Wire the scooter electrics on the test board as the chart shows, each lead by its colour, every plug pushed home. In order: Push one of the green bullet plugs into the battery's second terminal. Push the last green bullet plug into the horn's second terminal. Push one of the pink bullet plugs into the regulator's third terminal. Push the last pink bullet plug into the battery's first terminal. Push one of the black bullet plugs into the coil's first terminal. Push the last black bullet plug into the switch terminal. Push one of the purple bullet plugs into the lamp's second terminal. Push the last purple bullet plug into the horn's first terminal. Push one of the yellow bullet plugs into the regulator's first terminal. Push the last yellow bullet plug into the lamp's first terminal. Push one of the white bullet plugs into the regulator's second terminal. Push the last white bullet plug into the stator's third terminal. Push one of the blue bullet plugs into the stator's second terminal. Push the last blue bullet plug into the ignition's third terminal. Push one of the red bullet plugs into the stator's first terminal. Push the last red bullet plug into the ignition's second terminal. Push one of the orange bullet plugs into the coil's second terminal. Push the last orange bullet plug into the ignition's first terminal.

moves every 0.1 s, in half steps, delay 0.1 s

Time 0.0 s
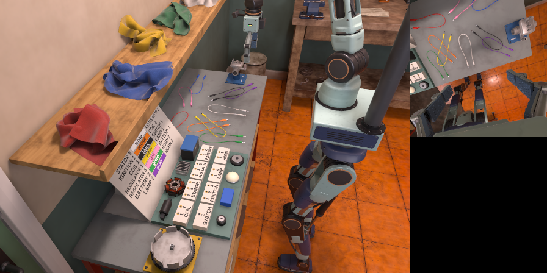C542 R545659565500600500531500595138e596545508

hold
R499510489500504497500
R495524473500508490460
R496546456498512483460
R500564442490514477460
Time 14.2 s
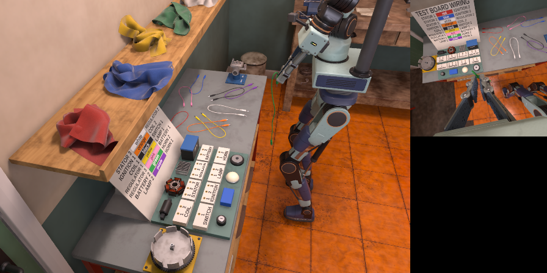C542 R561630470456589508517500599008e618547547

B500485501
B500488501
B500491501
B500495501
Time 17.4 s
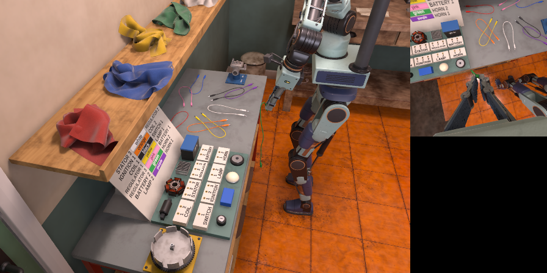C542 R551670478475595520524486596008e597565536

R398556504497502508500
R389542505496500515500
R385528504495498519500
R382520504494498521500e467536497
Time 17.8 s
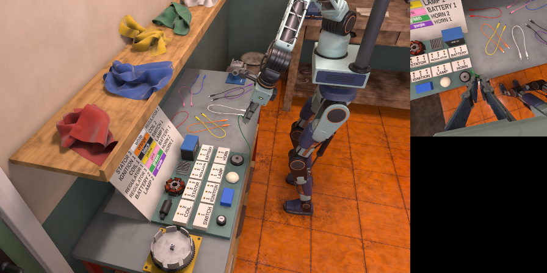C542 R529682479470594519526489596008e588575532

R381520503493498522500e467538497
R382526501493498525500e471542492
R395544501494496523500
R412562502495496519500
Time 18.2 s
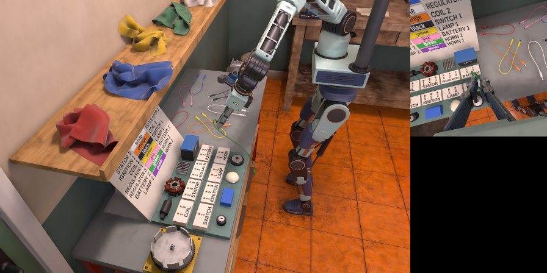C542 R504688479456589515526496597008e580586530

R443570501
R476564499498498506500
R494548498
R498532499
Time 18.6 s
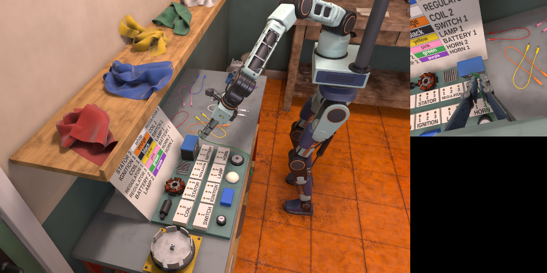C542 R494703480451586513525499597008e577596527

R501516498
R501504498499500502500
hold
R500500500
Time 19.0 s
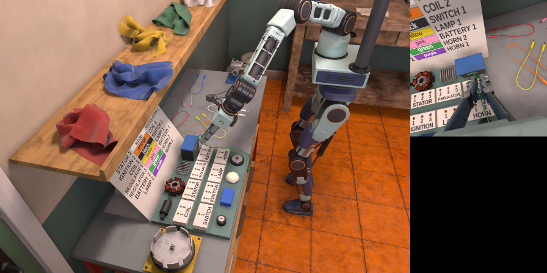C542 R494706479450585512524500597008e577597526

hold
hold
hold
hold
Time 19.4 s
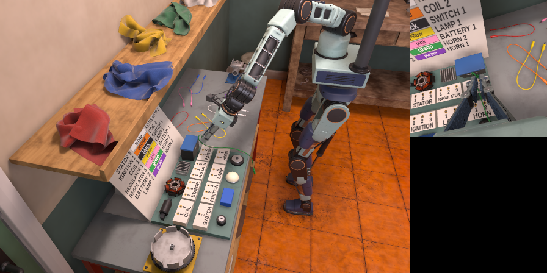C542 R494706479450585512524500597008e577597526

hold
hold
hold
hold
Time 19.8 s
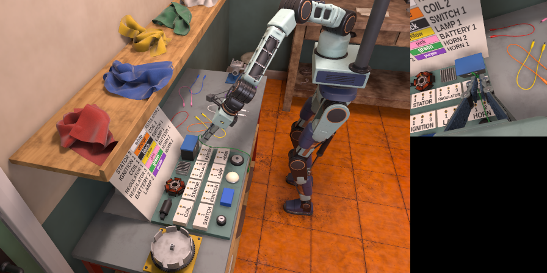C542 R494706479450585512524500597008e577597526

hold
hold
hold
hold
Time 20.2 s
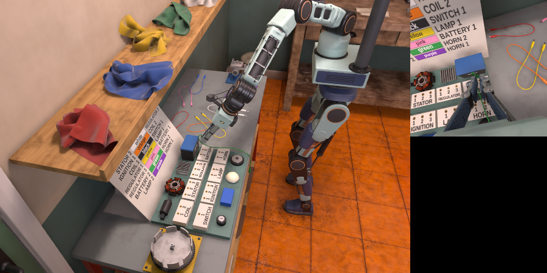C542 R494706479450585512524500597008e577597526

hold
hold
hold
hold
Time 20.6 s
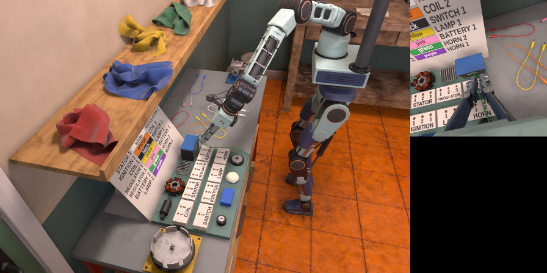C542 R494706479450585512524500597008e577597526

R501506498
R501512498
R502516497
R502516497
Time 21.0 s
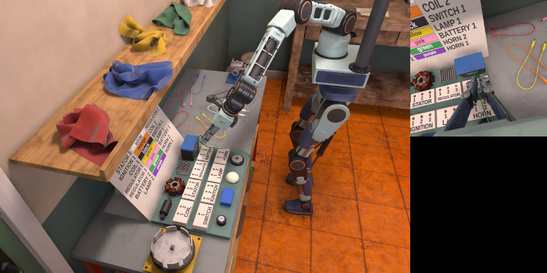C542 R494707479450585512524500597008e577598525

R502516497499500502500
R501514496
R501510498
R500508500
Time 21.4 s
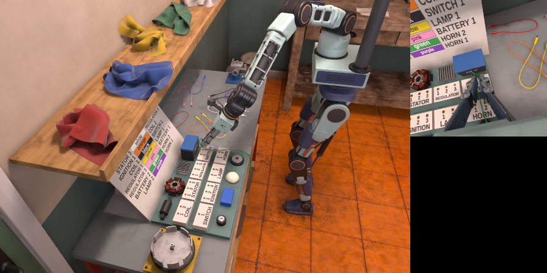C542 R494711478449585512524501597008e577600524

R500510500
R500512500
R500512500
R500514500
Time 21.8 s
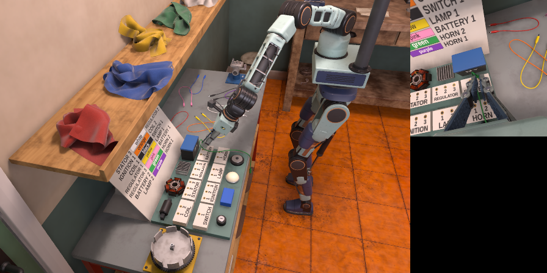C542 R494712478448585512524501597008e577601523

hold
hold
hold
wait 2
R503504500
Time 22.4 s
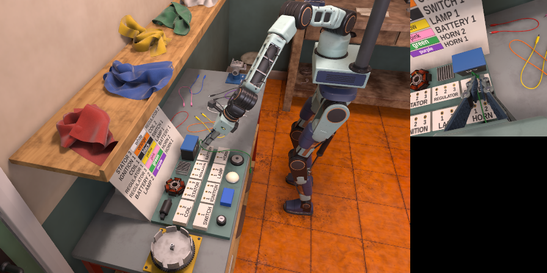C542 R494712478448585512525501597008e577602523

R503496500
R503494500
R501494498
R501500498
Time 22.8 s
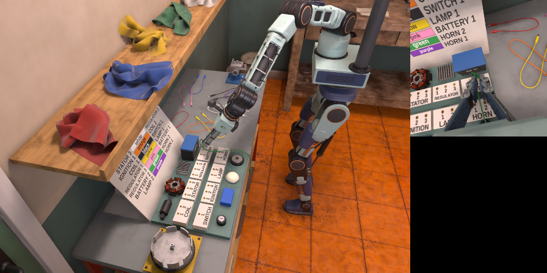C542 R495711478449585512524501597008e577600524

R501504498
R500508500
R500510500
R500510500
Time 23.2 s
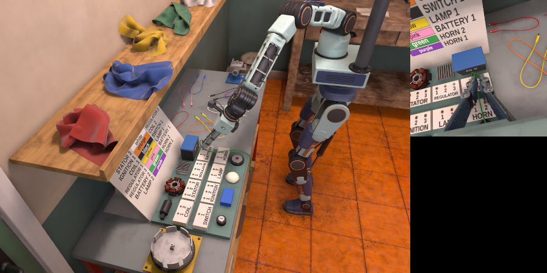C542 R495712478449585512524501597008e577601523

R502514501
hold
hold
hold
hold
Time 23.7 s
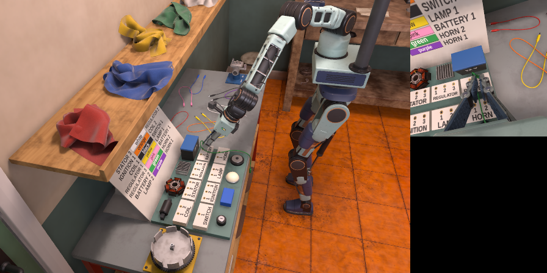C542 R495713478449585512524501597008e577602523

hold
R500510500
R500516500
R500518500
R503518500
R503522500
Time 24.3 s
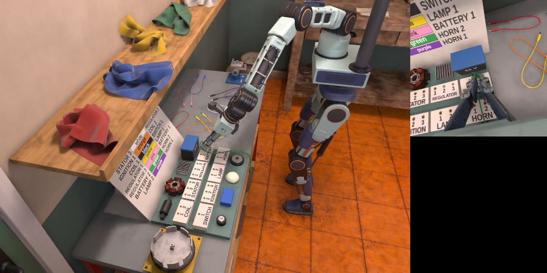C542 R495714478448585512525501597008e577603522

R503526500
R503530500
R504532501
R506528499
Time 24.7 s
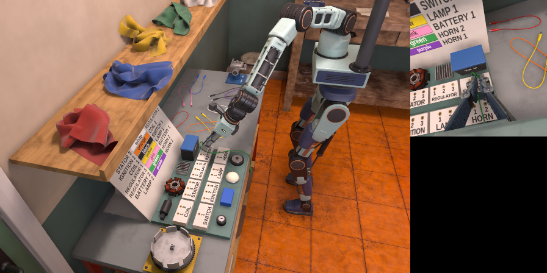C542 R495716478448584512525501597008e577604522

hold
hold
R503512500
R503504500499500494514
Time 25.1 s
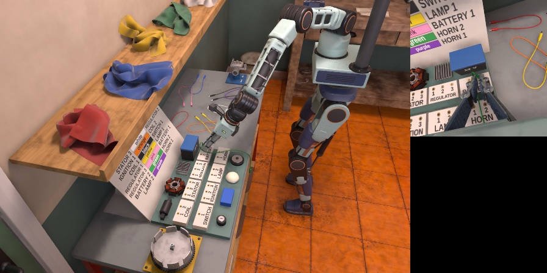C542 R495716478448584512524501597008e578604522

R503502500
hold
hold
R500500500
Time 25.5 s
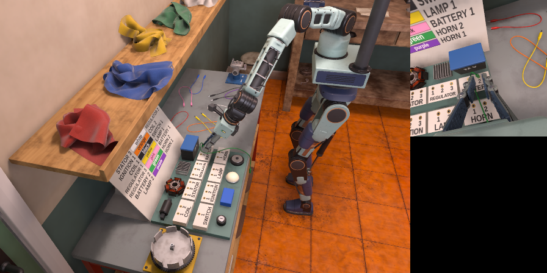C542 R495716478449585512525501597022e577604522

hold
hold
hold
R504478498
R511454496
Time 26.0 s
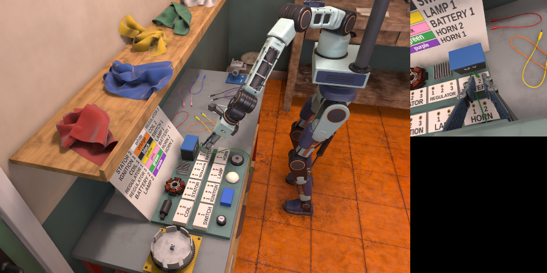C542 R495716478449585512525501597022e577602523

R523432490
R539428482500500497500e520442513
R566444465498500496500e529448502
R588470450498500496504e537466486
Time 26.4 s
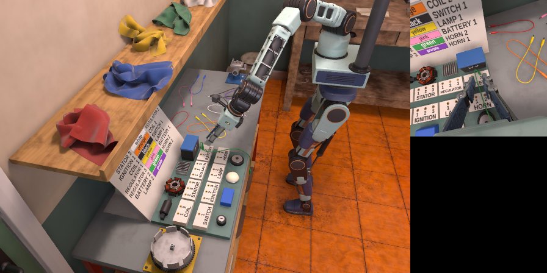C542 R502701475450586511524502597022e582590524

R602496438499498494500
R603514436499498494508
R597528441499500494500
R594538439499500494500
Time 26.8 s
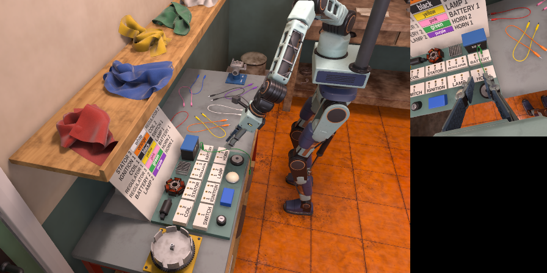C542 R524701462453588509523502597030e591589517

R587548438
R580562441500500497500
R561584449500500497500
R535598459500500497500
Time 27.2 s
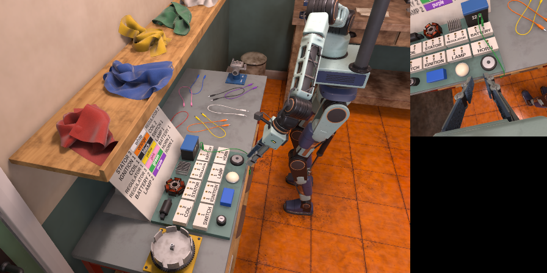C542 R542713450455589509523502597030e598600507

R514592476501500498500
R500576487
R497554495500500500500e492552494
R496536499
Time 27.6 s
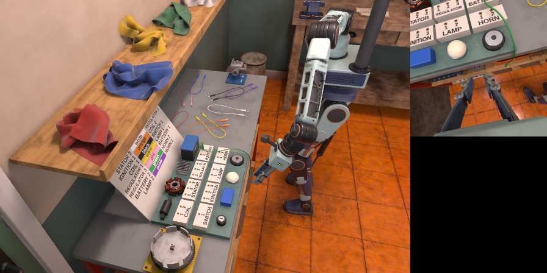C542 R545732445456589511524500597030e598616502

R497516500
hold
hold
hold
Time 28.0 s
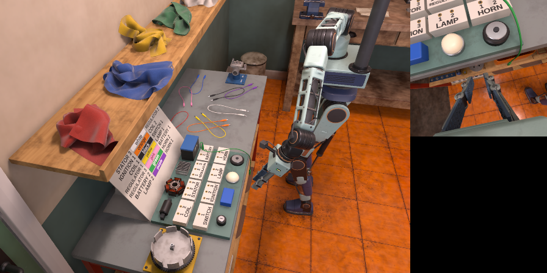C542 R545735445456589511524500597030e598618502

hold
R506510525500500500510
R512520553500500503500
R514526572
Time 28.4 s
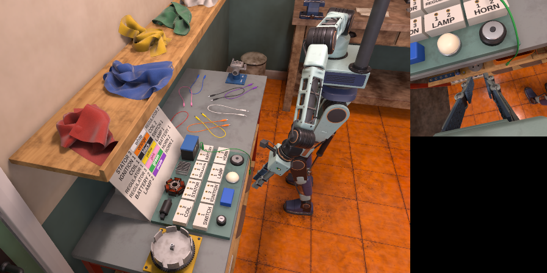C542 R546737450455589511524500597037e598614503

R517530579500500503500
R513534581
R509532573502500501500
R501528560503500502500
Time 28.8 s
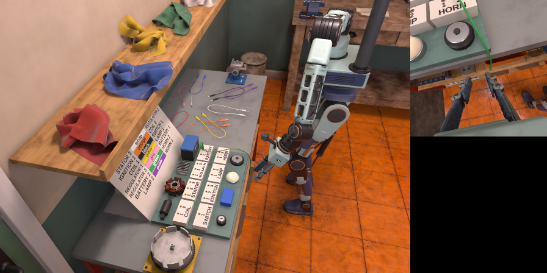C542 R548744467454588511524501597040e601608503

R497524543502502504500
R495520526
R493512515502500501500
R495506506
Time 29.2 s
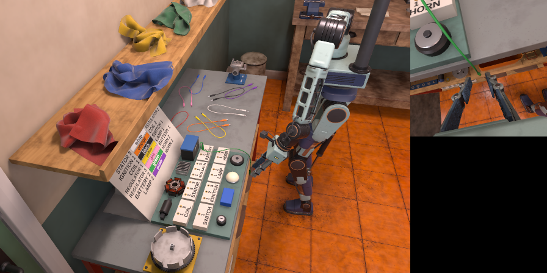C542 R547748474452587512524500597040e603610501

hold
hold
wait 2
R493506502500500500488
R485512506
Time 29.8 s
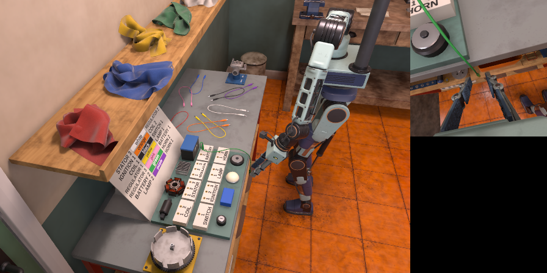C542 R547748474452587512524500597040e602611501

R481516508
R484514508e483514505
R490508503
R497502500
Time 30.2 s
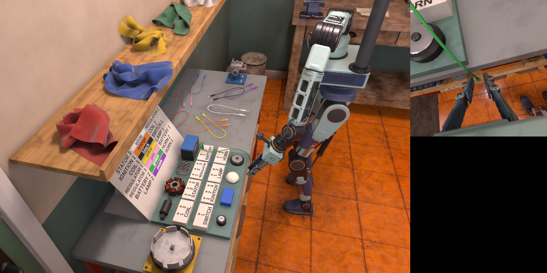C542 R543751475452587512524500597028e599613502

hold
R500500500500500500472
hold
hold
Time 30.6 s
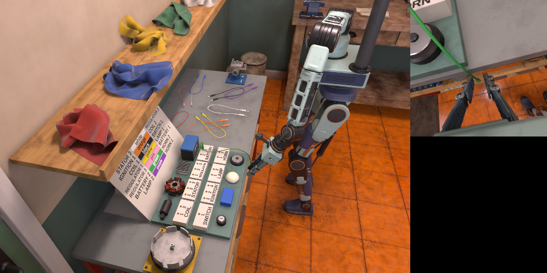C542 R543752475452587512524500597022e599613502

hold
hold
hold
hold
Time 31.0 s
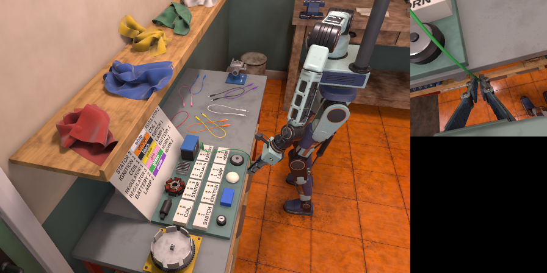C542 R543752475452587512524500597008e599613502

hold
R510478497
R523456493
R535432487503500500500
R545420485507502501500
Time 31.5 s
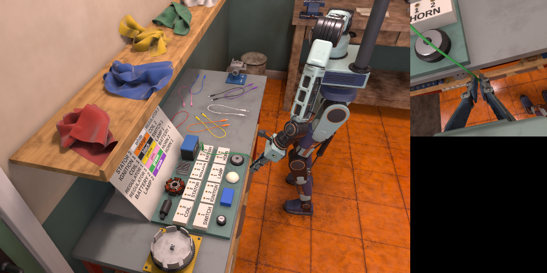C542 R548743474452587512524500597008e603605503

R550404481507502501500
R553394478510502500500
R546388480511504499500
R534384479511504499500e512438527
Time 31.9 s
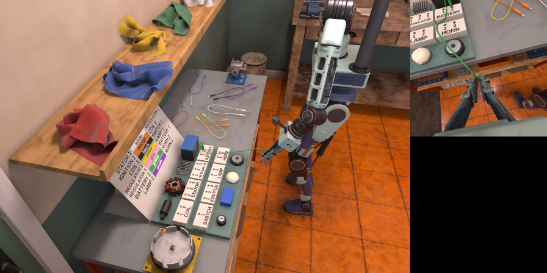C542 R558721469452586518525494597008e609590506

R508384483510502500500e501444534
R477386490507502501500
R438406502503502500500
R407426508498500499500
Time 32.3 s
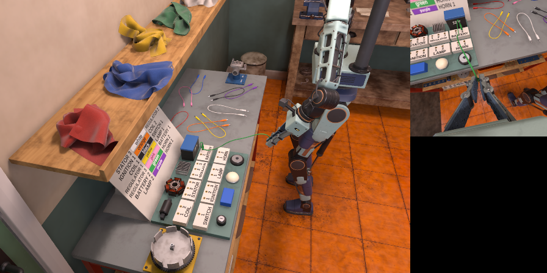C542 R554697467452585522526490596008e607579514

R388452516493500499500
R380470520492500501500
R376486522492498501500
R379502522490496500500
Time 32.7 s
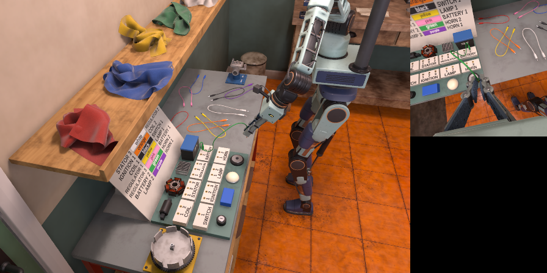C542 R529689471453586518526495596008e597578522

R390532520490496500500
R411560516492498501500
R445576508
R478574503
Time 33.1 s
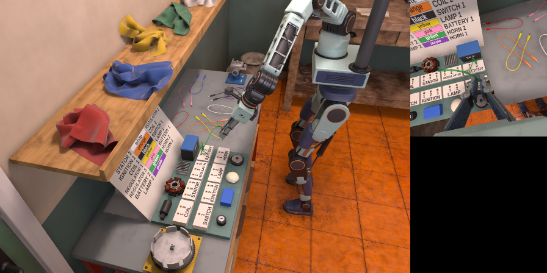C542 R510700475453587513525499597008e586588523

R497556500e489532489
R503538500
R501520498
hold
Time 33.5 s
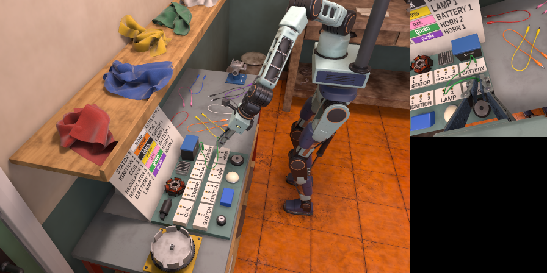C542 R509709475452587512524500597008e584593521

hold
R502500501
hold
hold
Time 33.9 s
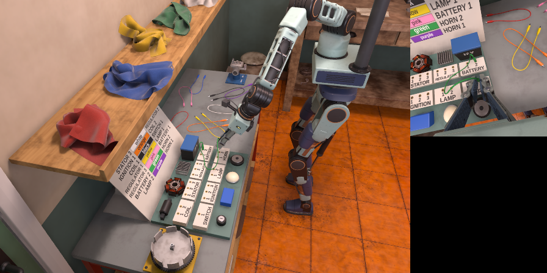C542 R509709475452587512524500597008e584593521

hold
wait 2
R501504498
R505506497
R508508496502500501500
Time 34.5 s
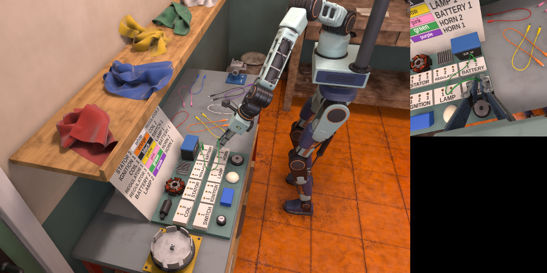C542 R510710474452587512524500597008e584594521

R507508498
R501508498
R497506500
R496504502
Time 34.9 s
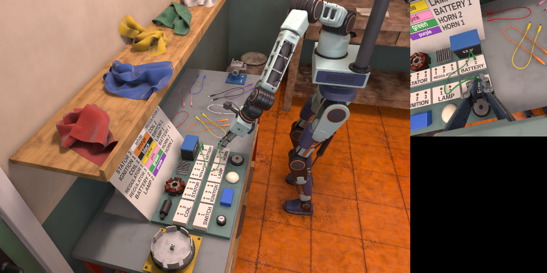C542 R510711474452587513524499597008e584595520

R496504502
R496504502
R496506502
R496506502
